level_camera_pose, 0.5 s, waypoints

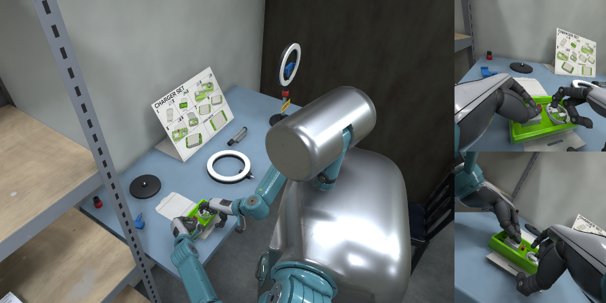R -83 1005 739, -44 90 4, -76 -40 52, 41, tips 15 8 117, 15 85 118, 6 43 74. L -145 1000 726, 43 57 70, 85 2 -53, 0, tips 20 -38 123, 17 -53 122, 6 -44 72. Base. Camera 1037, -1 67 74, 100 1 0
R479751435456590504424460552041t500500500i500500500m500500500 L464750431543557570585502447000t500500500i500500500m500500500 B500500500

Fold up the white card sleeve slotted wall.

R475750438464592486419477554037t498504499 L465754431543559568585500447003t496505501i498493502
